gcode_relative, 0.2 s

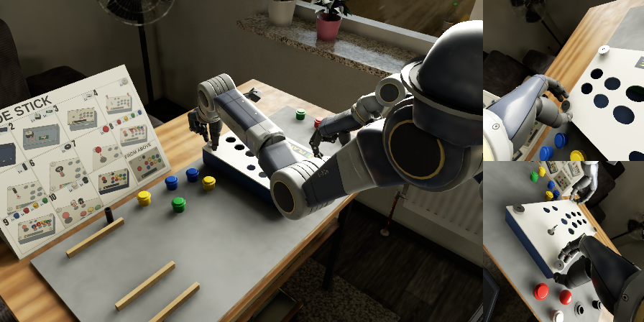R 358 -134 80, 0 -1 -100, 92 40 -1, 30, tips 16 24 125, 24 68 125, 6 69 125, -10 40 66, -21 39 59. L 621 31 81, -1 0 -100, -89 45 1, 30, tips 15 -24 124, 24 -69 125, 6 -69 126, -10 -41 66, -21 -39 59. Base. Camera -35 630 715, 53 -58 -62, -73 -68 2

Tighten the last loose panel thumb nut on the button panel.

T1 G91 G1 X0.7 Y-0.3 Z0.4 A0.4 B0.0 C13.9 S17.9
T1 M100 (thumb) 0.2 -2.6 0.1
T1 M100 (index) 0.0 -1.6 0.0
T1 M100 (middle) 0.0 -1.6 0.0
T2 G91 G1 X1.0 Y-0.3 Z-0.2 A0.1 B-0.1 C13.8 S19.8
T2 M100 (thumb) -0.5 0.4 0.1
T2 M100 (index) 0.0 2.6 0.0
T2 M100 (middle) 0.0 2.6 0.0
